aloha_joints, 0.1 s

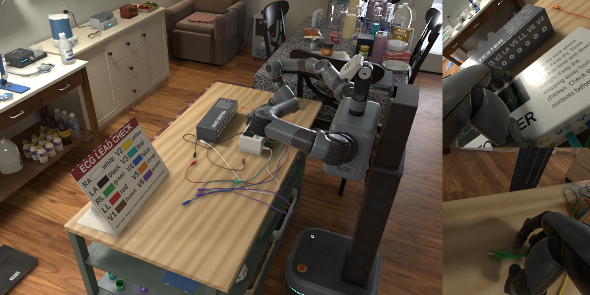R joints 81 74 -117 38 -49 108 30, 465 -554 21, -19 -27 -95, -61 78 -10, 11, tips 17 27 108, 26 66 109, 6 44 75, -13 40 66. L joints 98 22 -85 106 60 -86 107, 496 -166 78, -1 0 -100, -100 -1 1, 96, tips 18 9 123, 30 -114 119, 6 -113 123, -19 -113 118. Torso joints 510. Base. Camera -13 1496 1129, 33 -75 -57, -92 -40 0
[1.703, 0.392, -1.477, 1.843, 1.039, -1.508, 1.876, 1.00, 0.018, 0.009, 0.123, 0.030, -0.114, 0.119, 0.006, -0.113, 0.123, -0.019, -0.113, 0.118, 1.409, 1.290, -2.044, 0.663, -0.861, 1.884, 0.519, 0.12, 0.017, 0.027, 0.108, 0.026, 0.066, 0.109, 0.006, 0.044, 0.075, -0.013, 0.040, 0.066, 0.510, 0.000, 0.000, 0.000]

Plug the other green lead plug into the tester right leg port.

[1.712, 0.396, -1.456, 1.894, 1.053, -1.546, 1.906, 0.94, 0.018, -0.018, 0.126, 0.029, -0.097, 0.124, 0.006, -0.100, 0.125, -0.018, -0.107, 0.119, 1.415, 1.307, -2.043, 0.688, -0.866, 1.877, 0.525, 0.12, 0.017, 0.027, 0.108, 0.026, 0.065, 0.109, 0.006, 0.044, 0.075, -0.013, 0.040, 0.066, 0.510, 0.000, 0.000, 0.000]
